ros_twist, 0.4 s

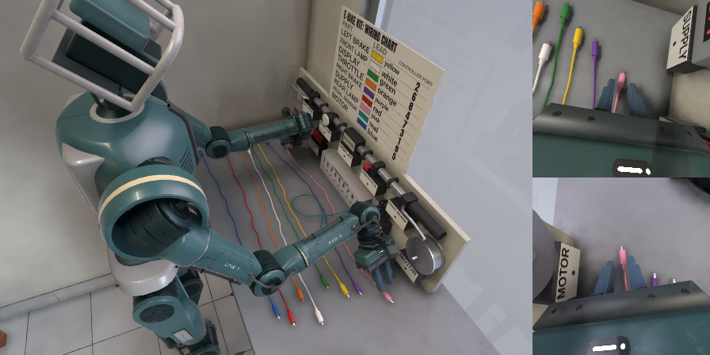R 558 -320 42, 14 -56 -82, -97 -25 1, 24. L 560 333 41, 0 58 -82, 100 -1 -1, 24. Base. Camera 87 -647 908, 26 67 -70, 93 -36 0

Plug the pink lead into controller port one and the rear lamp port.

right_twist: {linear: {x: 0.001, y: -0.032, z: -0.053}, angular: {x: 0.00, y: 0.00, z: -0.07}}
right_gripper: {position: 0.024}
left_twist: {linear: {x: 0.001, y: 0.025, z: -0.050}, angular: {x: 0.00, y: 0.00, z: -0.07}}
left_gripper: {position: 0.024}
cmd_vel: {linear: {x: 0.000, y: 0.000}, angular: {z: 0.000}}
